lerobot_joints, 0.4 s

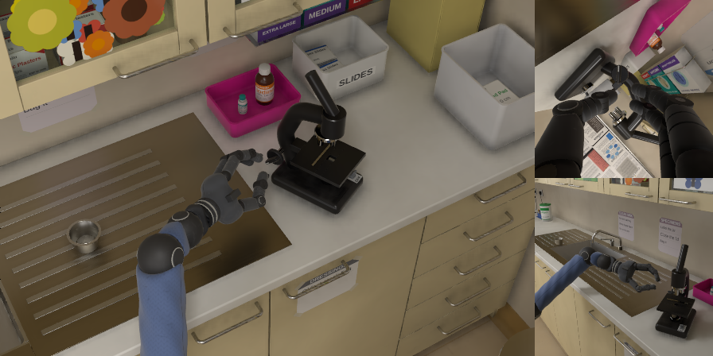R joints 57 -8 45 110 62 8 -113, 561 -824 126, -32 -93 -20, 62 -36 70, 20, tips 0 -22 176, 15 21 178, -15 21 178. Torso joints 493. Camera 205 456 1602, 17 -64 -75, -97 -26 1
{"j1.pos": 57.4, "j2.pos": -7.9, "j3.pos": 45.3, "j4.pos": 109.6, "j5.pos": 61.6, "j6.pos": 7.7, "j7.pos": -113.1, "grip.pos": 13, "thumb_x.pos": 0.0, "thumb_y.pos": -22.1, "thumb_z.pos": 176.2, "index_x.pos": 15.2, "index_y.pos": 20.9, "index_z.pos": 177.5, "middle_x.pos": -15.2, "middle_y.pos": 20.9, "middle_z.pos": 177.5, "t1.pos": 493.1}

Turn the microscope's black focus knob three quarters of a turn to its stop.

{"j1.pos": 63.4, "j2.pos": -9.3, "j3.pos": 55.6, "j4.pos": 109.6, "j5.pos": 49.2, "j6.pos": 9.0, "j7.pos": -116.3, "grip.pos": 14, "thumb_x.pos": 0.0, "thumb_y.pos": -22.4, "thumb_z.pos": 176.3, "index_x.pos": 15.2, "index_y.pos": 21.2, "index_z.pos": 177.6, "middle_x.pos": -15.2, "middle_y.pos": 21.2, "middle_z.pos": 177.6, "t1.pos": 493.8}
